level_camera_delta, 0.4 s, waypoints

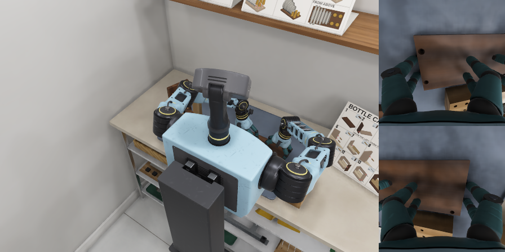R 329 1261 1054, -17 98 12, 77 21 -60, 90, tips 19 -53 131, 19 53 131, -19 53 131, -19 -53 131. L 196 1261 1157, 16 98 -13, 77 -21 -60, 90, tips 19 53 131, 19 -53 131, -19 -53 131, -19 53 131. Base. Camera 1291, -6 71 71, 100 8 0

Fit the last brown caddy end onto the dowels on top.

R494501504500500500501t500500500i500500500m500500500r500500500 L506500496500500500500t500500500i500500500m500500500r500500500 B500500500
